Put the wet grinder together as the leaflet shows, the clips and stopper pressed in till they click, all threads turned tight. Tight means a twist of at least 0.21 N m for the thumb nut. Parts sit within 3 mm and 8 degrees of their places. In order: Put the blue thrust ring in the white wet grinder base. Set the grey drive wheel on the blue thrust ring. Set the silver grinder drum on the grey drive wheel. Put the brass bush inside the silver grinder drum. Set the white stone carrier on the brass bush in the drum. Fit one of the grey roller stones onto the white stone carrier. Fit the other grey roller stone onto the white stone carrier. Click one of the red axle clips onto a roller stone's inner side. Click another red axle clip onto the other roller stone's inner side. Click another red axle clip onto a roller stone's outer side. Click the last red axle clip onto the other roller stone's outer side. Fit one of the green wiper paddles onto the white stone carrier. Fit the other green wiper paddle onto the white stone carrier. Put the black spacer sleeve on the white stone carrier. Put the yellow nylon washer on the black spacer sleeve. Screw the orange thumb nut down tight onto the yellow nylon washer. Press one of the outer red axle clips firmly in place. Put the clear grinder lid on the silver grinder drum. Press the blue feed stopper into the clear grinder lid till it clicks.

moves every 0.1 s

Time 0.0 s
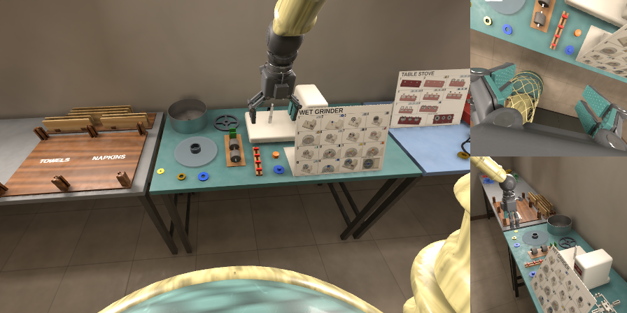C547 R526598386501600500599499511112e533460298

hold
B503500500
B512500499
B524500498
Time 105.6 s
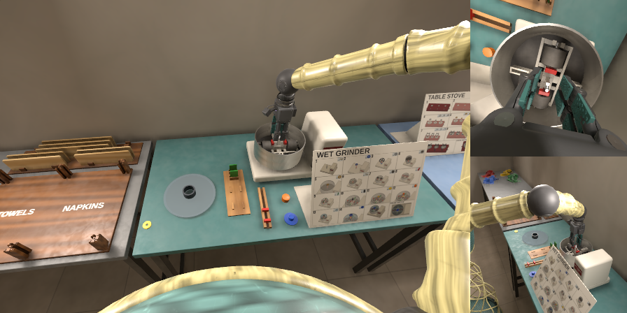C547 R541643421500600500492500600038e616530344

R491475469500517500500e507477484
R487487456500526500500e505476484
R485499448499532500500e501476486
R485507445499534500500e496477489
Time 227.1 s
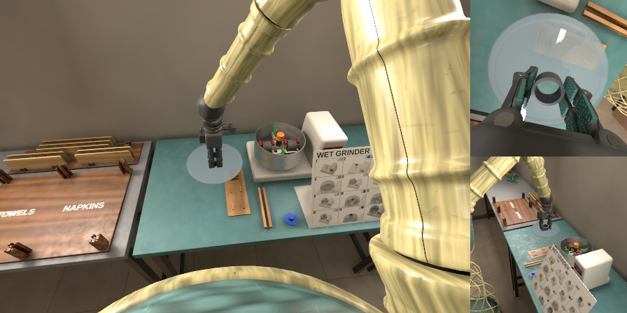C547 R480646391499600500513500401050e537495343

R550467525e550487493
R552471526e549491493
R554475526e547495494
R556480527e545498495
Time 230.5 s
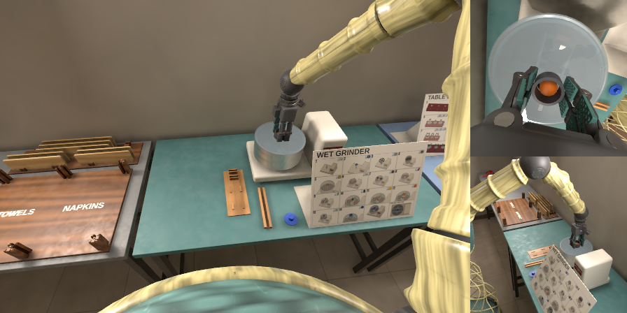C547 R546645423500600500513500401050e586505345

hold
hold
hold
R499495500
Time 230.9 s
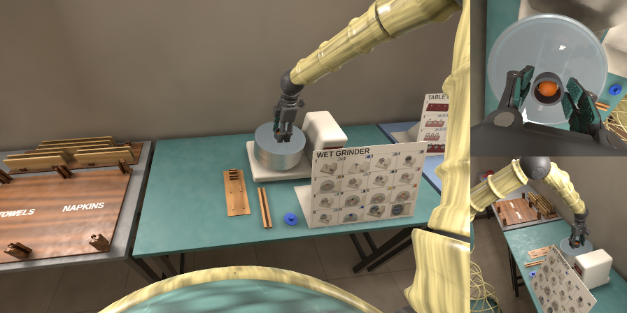C547 R546645422500600500513500401062e586505345

R499488500
R498478498500501500500
R495469493500502500500e501481485
R487468481500508500500e494473481
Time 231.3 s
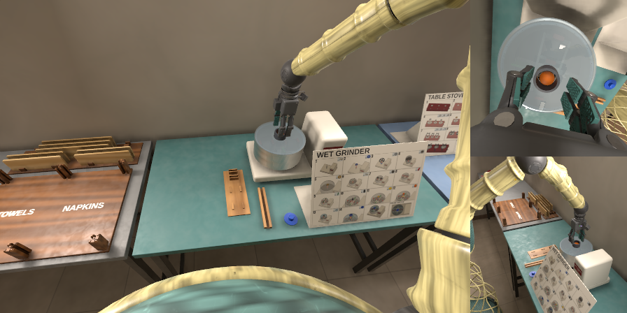C547 R545636421500600500512500401062e587500341

R477477463500517500500e481466479
R471493451500524499500e468465480
R471508445500527499500
R476519444499527500500
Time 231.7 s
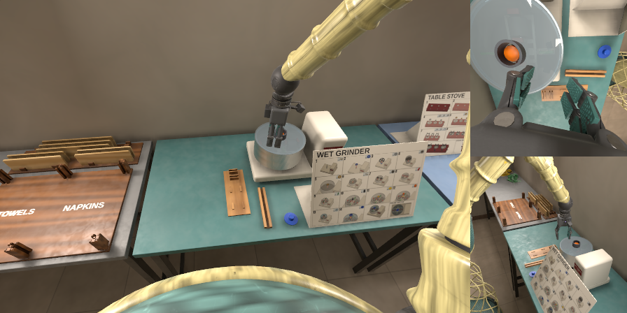C547 R533634400500600501475501403062e574486333

R483525444499527501500
R492529443499527501500
R501530443499527500500e445491494
R510529445499527500500e445495496
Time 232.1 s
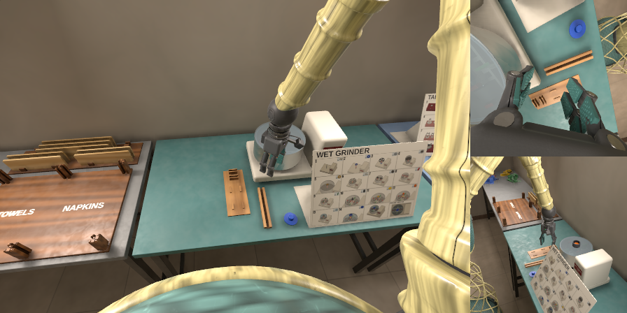C547 R531646375500600501438500421062e552480330

R518529447499527500500e461502501
R524531451499527500500e481510510
R529535454499527500500e498517518
R529538460499526500500
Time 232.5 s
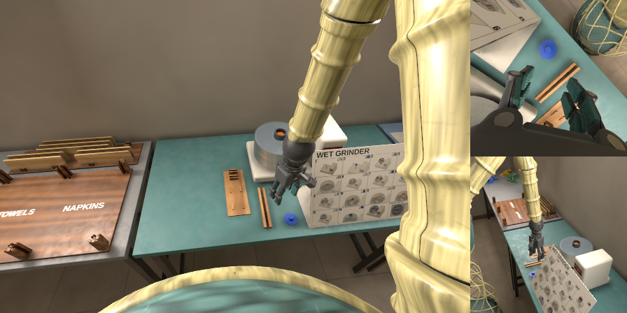C547 R542660355499600500412500452062e542484333

R526539468499523499500
R521533478500516499500
R514524488500507500500
R507513494
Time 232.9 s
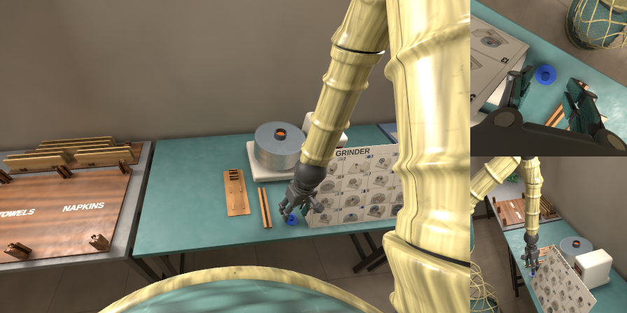C547 R550673346499600500405499470062e552495344

R502505498
hold
hold
hold
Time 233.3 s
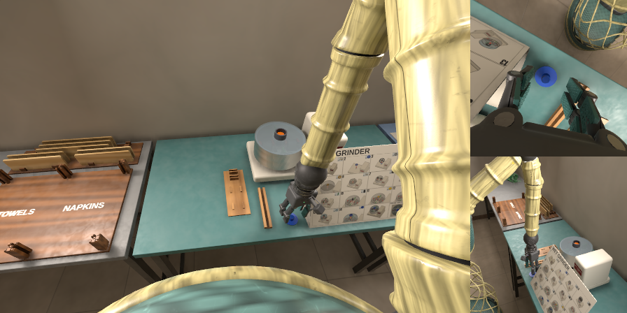C547 R550674346500600500405500470062e553497345

hold
hold
hold
hold
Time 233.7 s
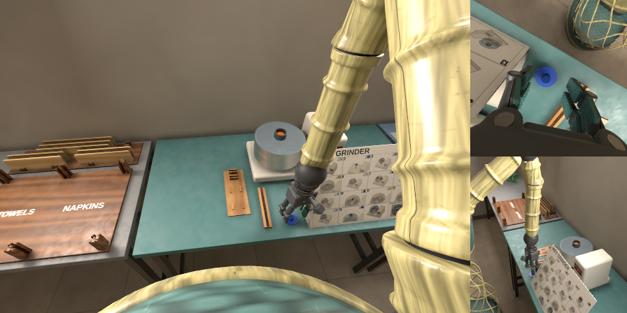C547 R550674346500600500405500470062e553497345

hold
R501505501500500500470
R502511502
R502516503
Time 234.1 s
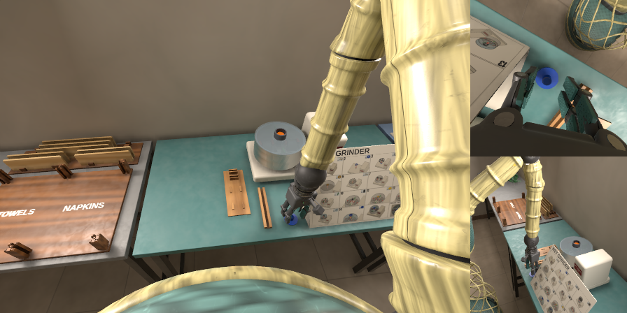C547 R551677347500600500405500470039e554499347

R501517503
R500515501
R500511500
R500506499
